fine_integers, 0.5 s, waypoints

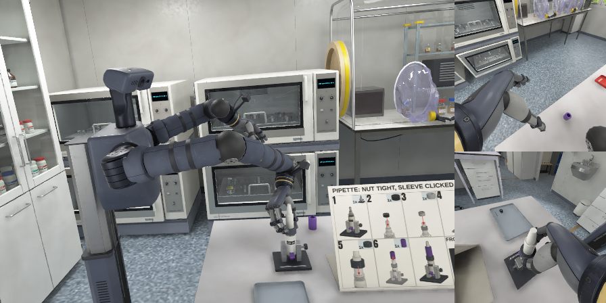R 568 -242 1029, 24 -40 -88, -86 -52 0, 32, tips 15 23 124, 24 70 125, 6 70 125, -10 40 60, -21 40 54. L 544 72 1244, 49 -23 -84, -42 -91 0, 96, tips 15 12 123, 21 -106 124, 4 -106 125, -13 -107 122, -28 -104 102. Base. Camera 326 -1211 1554, 6 97 -25, 99 -9 -8
56804,-24164,102867,24701,-13962,6179,3218,1520,2255,12410,2389,6983,12534,552,6962,12463,-982,4006,5971,-2123,3970,5420,54419,7181,124384,28353,-6236,8390,9600,1504,1201,12308,2109,-10570,12422,398,-10624,12529,-1252,-10687,12155,-2813,-10440,10220,0,0,0

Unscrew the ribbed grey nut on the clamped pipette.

56720,-24351,102924,30345,-947,7621,1798,1579,3084,12249,2360,6519,12459,601,6715,12397,-982,4106,5671,-2134,4096,5148,54400,7134,124397,28361,-6236,8393,9600,1500,1195,12310,2112,-10562,12425,398,-10616,12531,-1257,-10692,12153,-2816,-10435,10223,6,2,2
